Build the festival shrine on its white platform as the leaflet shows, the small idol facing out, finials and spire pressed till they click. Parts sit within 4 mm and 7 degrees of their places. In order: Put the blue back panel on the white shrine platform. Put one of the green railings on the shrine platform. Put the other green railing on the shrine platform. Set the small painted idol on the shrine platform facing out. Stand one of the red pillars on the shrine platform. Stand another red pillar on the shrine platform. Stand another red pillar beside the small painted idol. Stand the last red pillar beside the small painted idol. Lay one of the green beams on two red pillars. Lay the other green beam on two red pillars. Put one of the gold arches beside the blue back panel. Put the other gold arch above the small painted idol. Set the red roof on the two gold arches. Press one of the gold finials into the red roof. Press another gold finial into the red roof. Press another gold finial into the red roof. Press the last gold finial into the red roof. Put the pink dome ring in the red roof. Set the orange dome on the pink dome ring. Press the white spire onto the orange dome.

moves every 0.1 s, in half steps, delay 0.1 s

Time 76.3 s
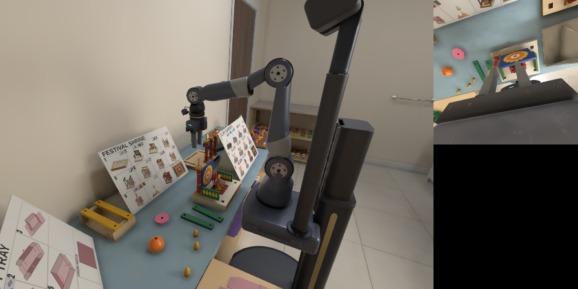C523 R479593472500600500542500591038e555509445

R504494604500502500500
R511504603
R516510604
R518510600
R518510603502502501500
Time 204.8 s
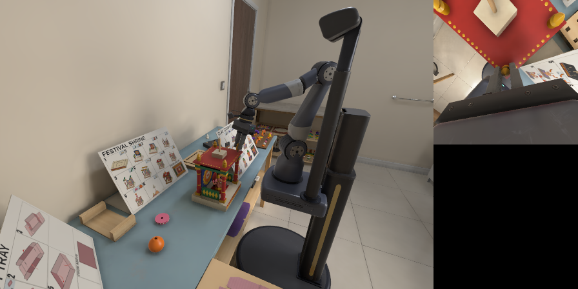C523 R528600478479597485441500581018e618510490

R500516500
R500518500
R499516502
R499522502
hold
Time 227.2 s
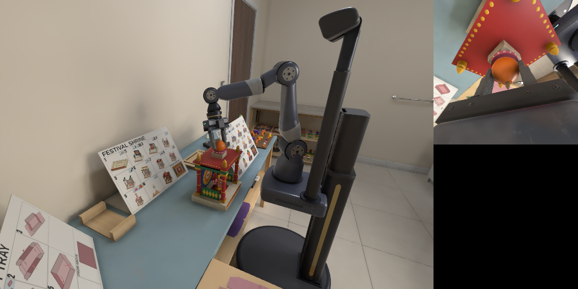C523 R506593464520594472581500558050e574511487

hold
hold
hold
R502486501
R502462501501498503500
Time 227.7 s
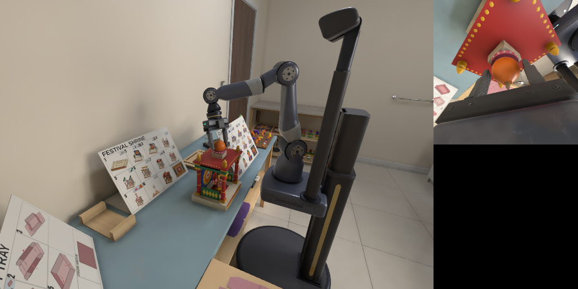C523 R506594464520594472581500558067e574511487

R492460521504496505500
R475478555508492505500
R461500582508490505500
R456516593509490508500
R459526597509490508476
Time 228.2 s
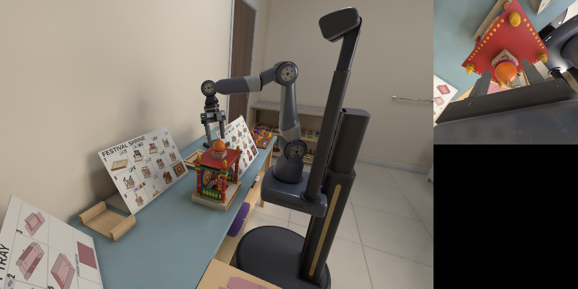C523 R501588475518596477578501563067e573511488

R461530596509490508500
R463536597511490509500
R466544597511490509500
R471550593511490509500
R476554591510490511500
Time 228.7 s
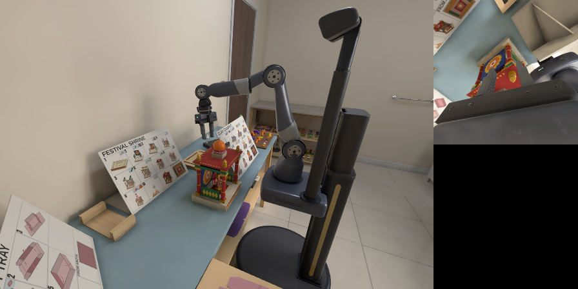C523 R490597501512598487572501570043e563515495

R480558589508490510500
R481560587509490508500
R484552575509492508500
R488542561507492507500
R493526538504496505500
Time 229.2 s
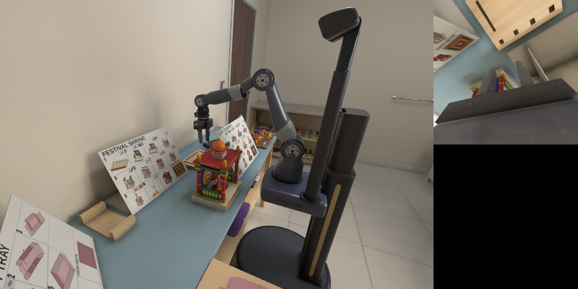C523 R484612525506600495565500576043e555520503

R498510515502498504500
hold
hold
hold
hold
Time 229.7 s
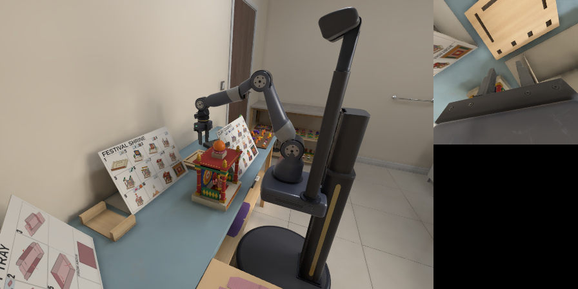C523 R483616529503600497563500578043e553521505

hold
R500500500
hold
hold
R503498499
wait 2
B500493500
B500482500
B499469500
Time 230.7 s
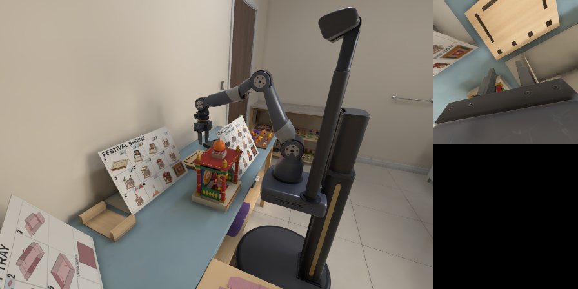C523 R483616529503600497563500578043e554521506

B499458500
B499449499
B499443499
B499439500
B499438500
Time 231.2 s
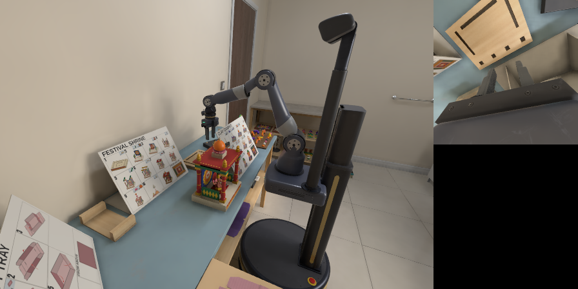C523 R493616552503600497563500578043e564521528

B499440499
B499444499
B499451500
B500461500
B500473500
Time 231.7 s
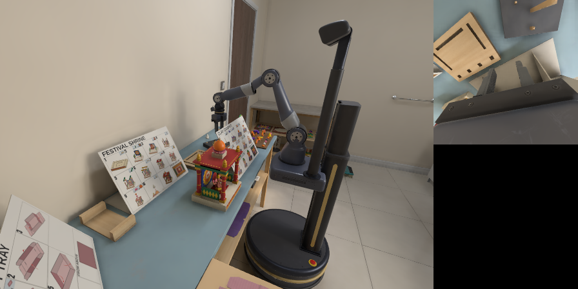C523 R507616581503600497563500577043e577521556

B500486500
hold
hold
hold
hold
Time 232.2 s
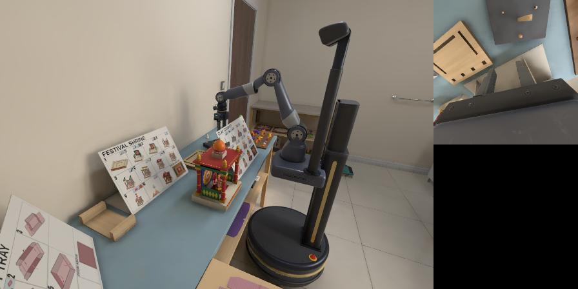C523 R510616588503600497563500577043e580521563

hold
R492494524501498503500
R483486551504496505500
R475482574506492506500
R470482590506490509500
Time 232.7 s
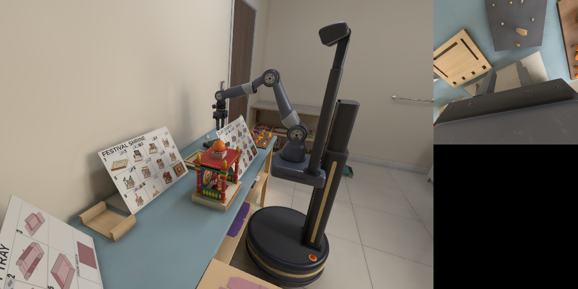C523 R507614595501600499561500579043e579522565

R467488599508490510500
R465496598508490510500
R464510600507490511500
R466524597507490511500
R465540594507490511500
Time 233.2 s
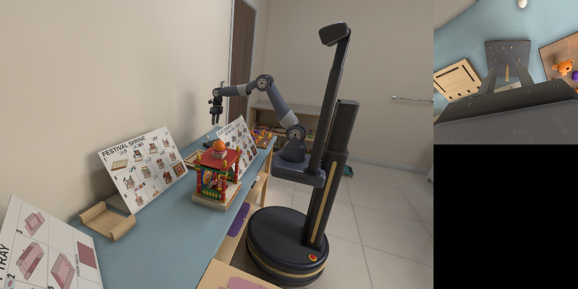C523 R498613620493600504554501584043e573530577

R467550588507490511500
R470556583507490511500
R472562579507490511500
R473568570507490511500
R477568559507490511500
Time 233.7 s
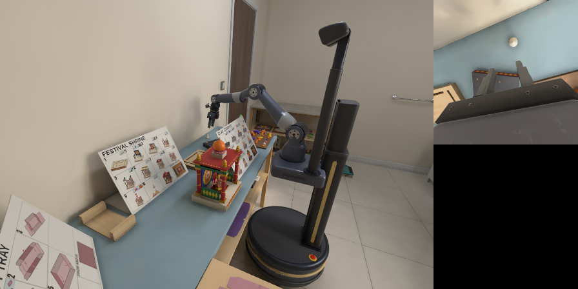C523 R488630646482598509545500589043e565546591

R486564534505494508500
R496554510502498504500
R501530498502498504500
hold
R501498498
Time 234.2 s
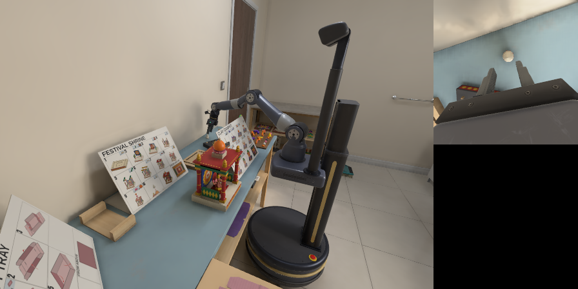C523 R486643652476597511540500591043e562556596

hold
hold
hold
R490504513
R478514524498502499500
R480532521
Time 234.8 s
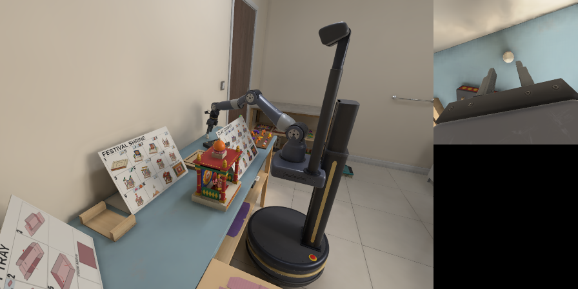C523 R484643653476596511540500591043e561557597

R491544511500500500500
R497542505
R500536500
R501526498
R501518498
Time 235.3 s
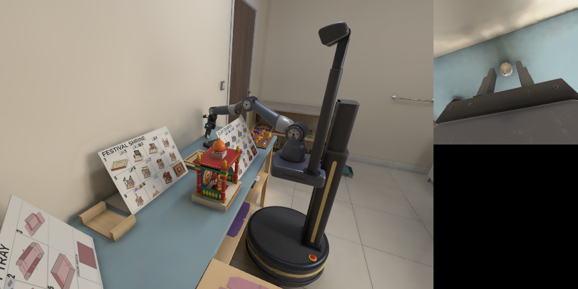C523 R481654656477597510541500591043e557568600

R501508498
hold
hold
R502498501500500500460
R502498501500500500460
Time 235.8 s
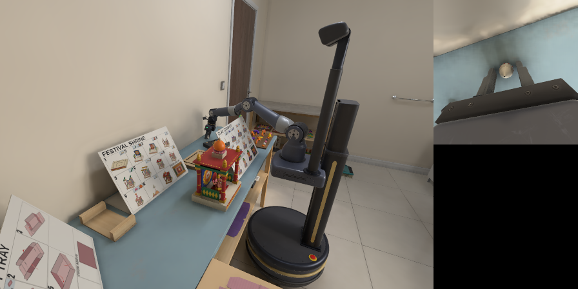C523 R481657656477597510541500591043e557570600

R503498499500500500460
R501498498500500500467
hold
hold
R503494499
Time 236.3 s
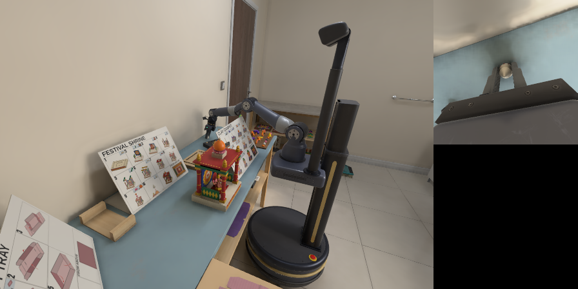C523 R481657656477597510541500591026e557570600

R502474497
R503454488
R506446457
R509450425
R509452409
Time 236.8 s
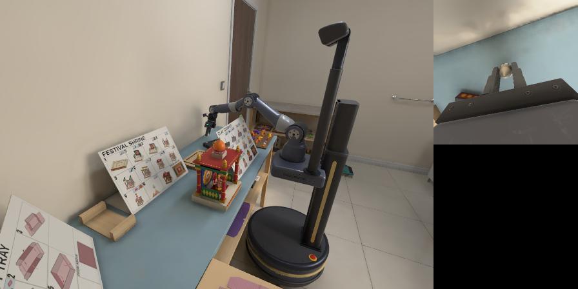C523 R482647650477597510541500591026e558562597

R509456406
R508456404
R509456406
R509456406
R510456405
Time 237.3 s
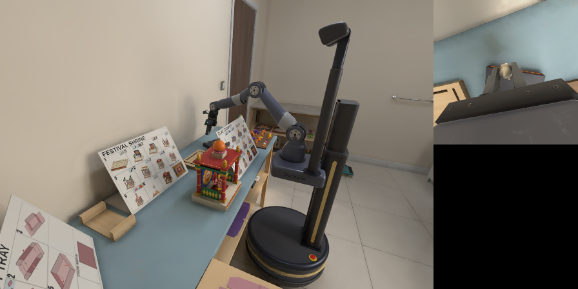C523 R484635624477597511541500591026e563542582

R510456405
R509456406
R508456408
R509456406
R510456408
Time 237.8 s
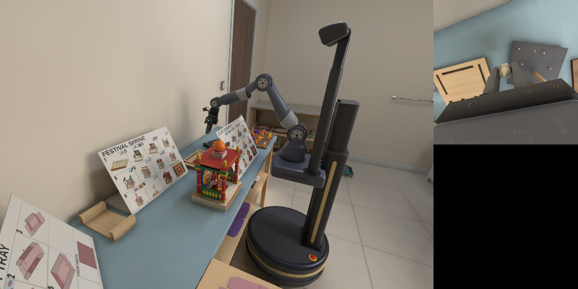C523 R485623598477597511541500591026e570529567

R510456408
R509456406
R510456405
R510456405
R510456408
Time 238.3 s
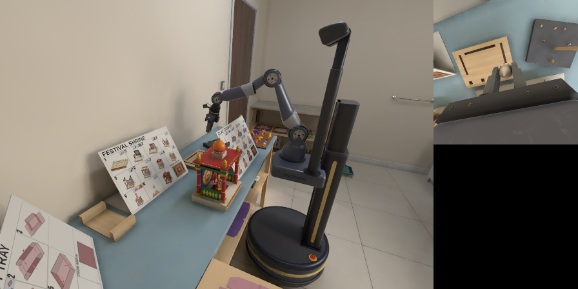C523 R487611572477597511541500591026e578521555

R510456408
R510456408
R509456406
R509458406
R510458408
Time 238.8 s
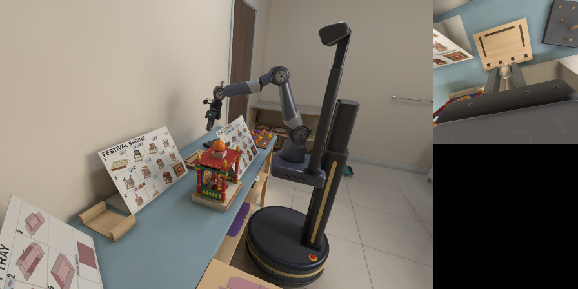C523 R489600546477597511541499591026e584518545

R513458407
R514460405
R516460406
R518462407
R518464407
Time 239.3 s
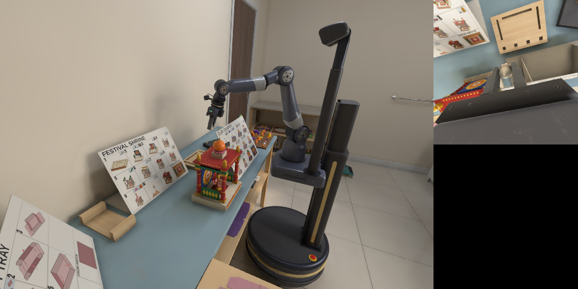C523 R492590522477597511541499591026e587517537

R519464406
R520466407
R520466407
R521466405
R522468408
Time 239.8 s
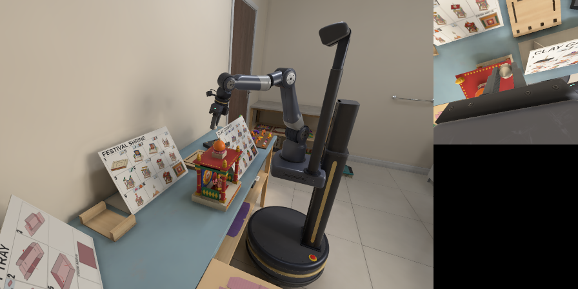C523 R497579493477597511541499591026e586519527

R522468408
R522470408
R521478414
R512506446
R504532482
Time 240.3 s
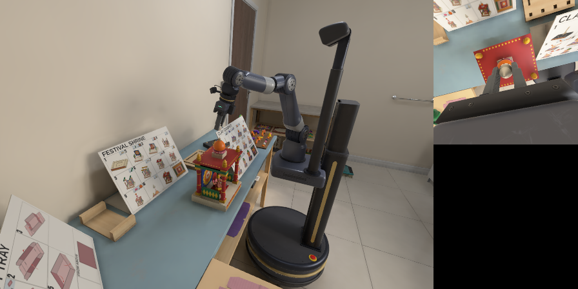C523 R502572467476597511541499591026e583525514

R503528499
hold
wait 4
R501498503
R500498504
hold
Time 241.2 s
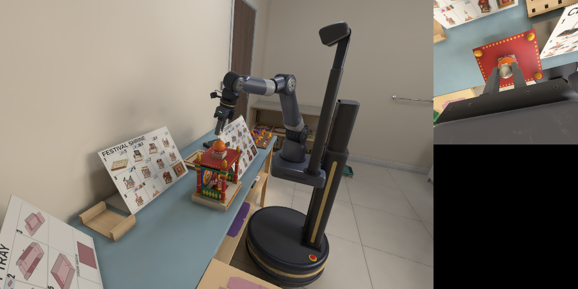C523 R503577467477597511541499591026e583525513

hold
hold
R509506496497500501500
R514512492
R510512495
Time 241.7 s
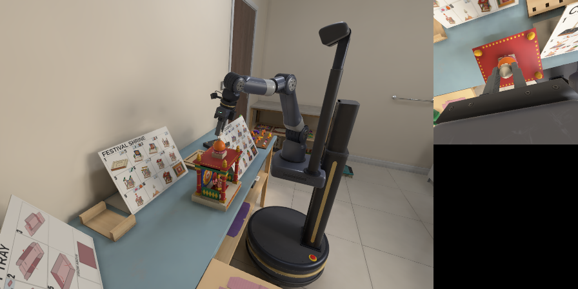C523 R503578466476597510541500591026e583525513

R506512499
R502514501
R501516503
R501518503
R501516503
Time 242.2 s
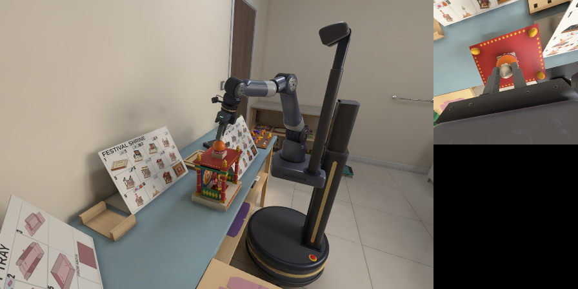C523 R504583466476597510541500591026e584525513

R501514503
R501520503
R501522503
hold
hold
R501514503
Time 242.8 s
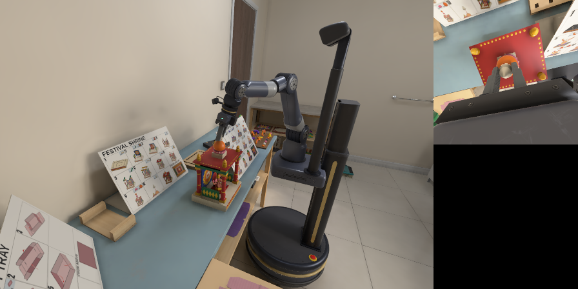C523 R504583465475596510541501591026e584524513

R501506503
R502500504
R503494502
R503492502
hold
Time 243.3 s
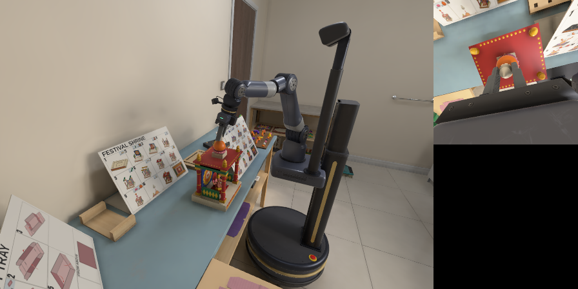C523 R504583465476597510541500591026e584525513

hold
R501496503
R501500503500500500514
hold
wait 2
R502496501
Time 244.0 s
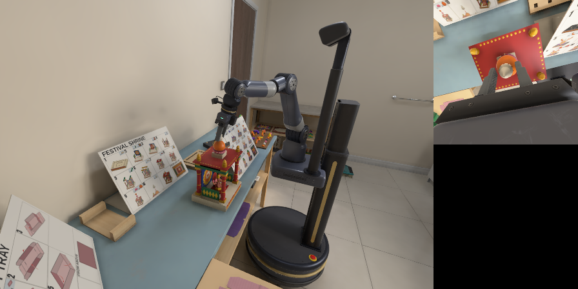C523 R504583466476597510541501591040e584524513

R503476502
R503454502
R502436501
R505428503500500500540
R521428515
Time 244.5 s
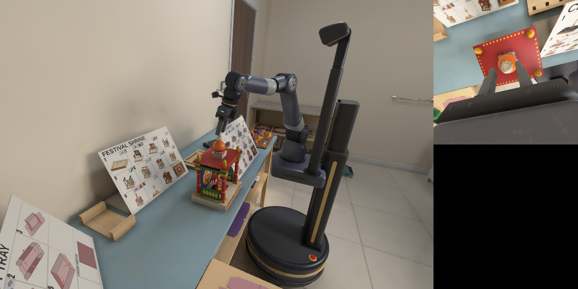C523 R504574466476597510541501591040e584525513

R539432529
R561444542
R575458554
R582464558
R577468555
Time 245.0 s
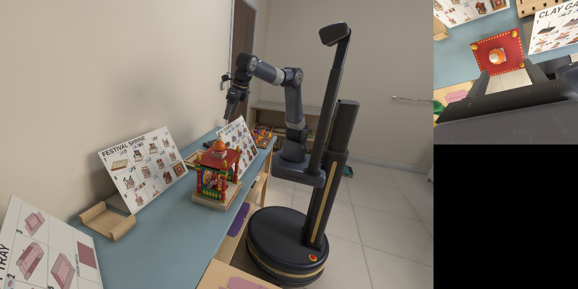C523 R516558474476597510541501591079e595516522

R562474543
R545482533
R524490518
hold
hold
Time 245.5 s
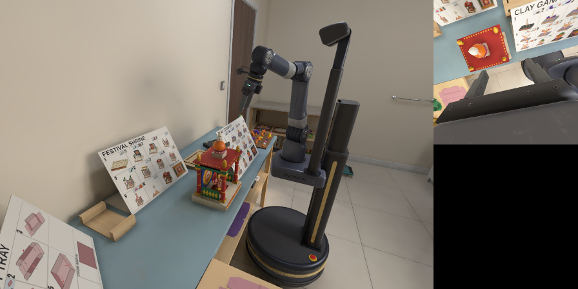C523 R531552484476597510541501591080e609510533

hold
hold
hold
hold
hold
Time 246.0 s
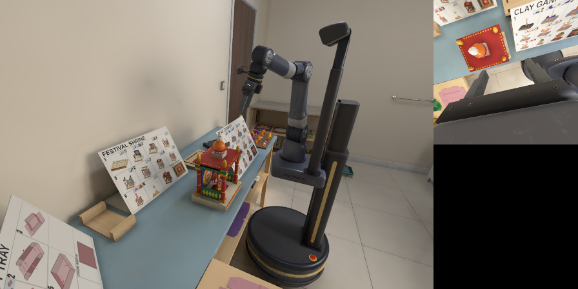C523 R531552484476597510541500591080e608510532

hold
hold
hold
hold
hold
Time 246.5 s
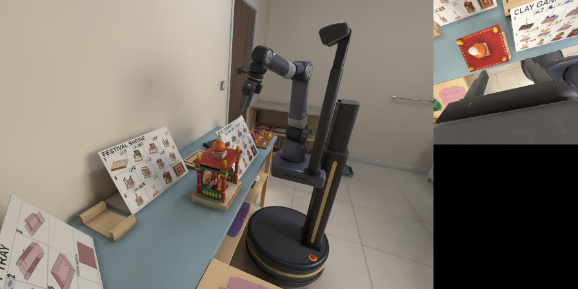C523 R531552484476597510541500591080e608510532

done
